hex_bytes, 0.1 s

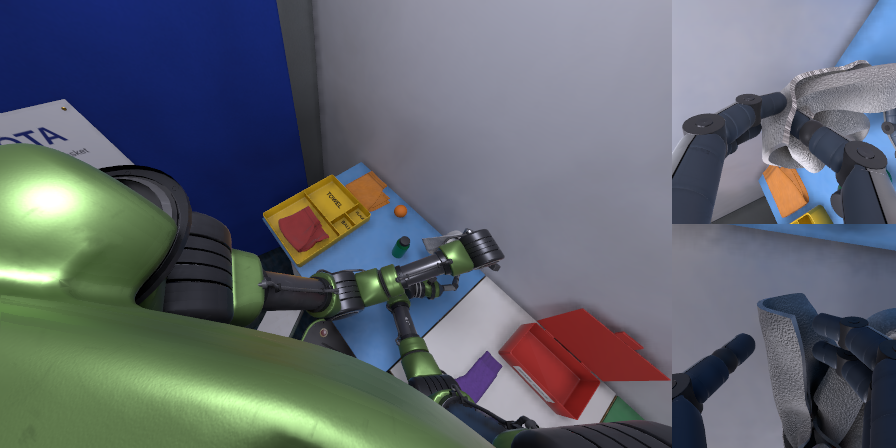R 423 820 266, 82 18 55, -58 23 78, 43, tips 0 -31 145, 12 29 147, -12 29 147. L 421 667 310, 49 59 64, -24 80 -55, 5, tips 0 6 145, 12 -7 147, -12 -24 147. Base. Camera 933, 0 87 50, 100 0 0

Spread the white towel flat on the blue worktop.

80680180480D7FF811A7D800800800800800800800800800800800800800800800FFF800800800800800800800800800800800800
